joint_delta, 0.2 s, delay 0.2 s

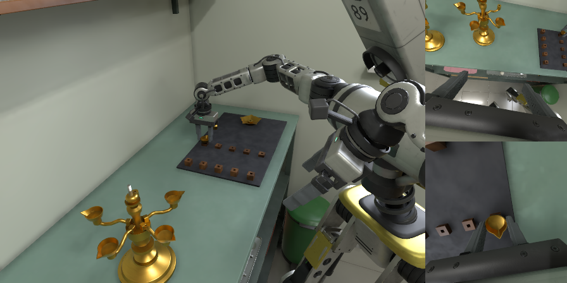R joints 90 96 -109 76 -85 71 -69, 283 -639 43, 0 0 -100, 73 -68 0, 41. L joints 115 46 -76 137 -80 74 -132, 313 47 326, 37 -44 -82, -76 -65 0, 110. Torso joints 416. Base. Camera 593 381 665, -27 -81 -52, -94 34 -3

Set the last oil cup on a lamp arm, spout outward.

R522512574552463588531490 B500500500
